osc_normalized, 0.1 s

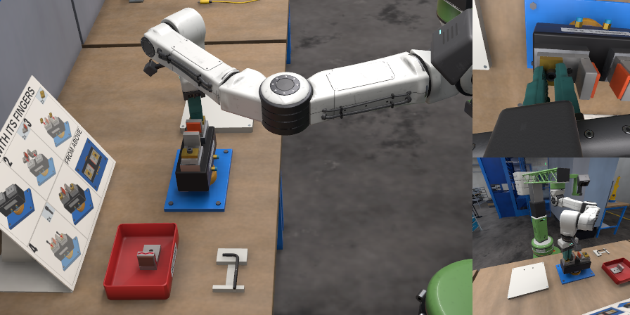R 795 -358 153, 0 0 -100, 20 98 0, 13. Base. Camera 1137 988 1117, -24 -74 -62, -93 36 -8

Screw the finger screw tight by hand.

[-0.002, 0.005, 0.000, 0.002, -0.003, -0.348, 1.00, 0.000, 0.000, 0.000]
